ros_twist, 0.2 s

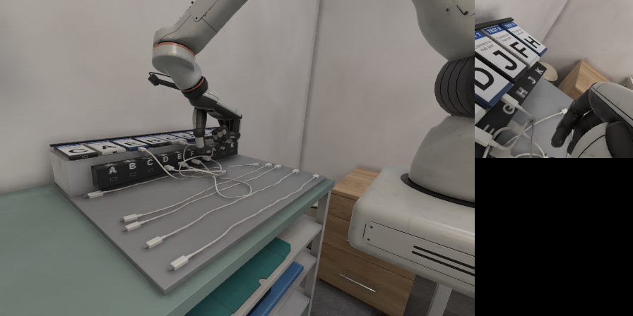R 596 65 85, 1 -7 -100, 2 -100 7, 5, tips 24 48 155, 26 87 157, 9 62 105, -14 57 94, -30 55 85. Base. Camera 122 526 254, 62 -74 -27, -76 -65 5

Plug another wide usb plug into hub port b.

twist: {linear: {x: 0.058, y: 0.057, z: -0.060}, angular: {x: -0.02, y: 0.06, z: -0.01}}
gripper: {position: 0.005}
thumb: {thumb_x: 0.000, thumb_y: 0.000, thumb_z: 0.000}
index: {index_x: 0.000, index_y: 0.000, index_z: 0.000}
middle: {middle_x: 0.000, middle_y: 0.000, middle_z: 0.000}
ring: {ring_x: 0.000, ring_y: 0.000, ring_z: 0.000}
little: {little_x: 0.000, little_y: 0.000, little_z: 0.000}
cmd_vel: {linear: {x: 0.000, y: 0.000}, angular: {z: 0.00}}
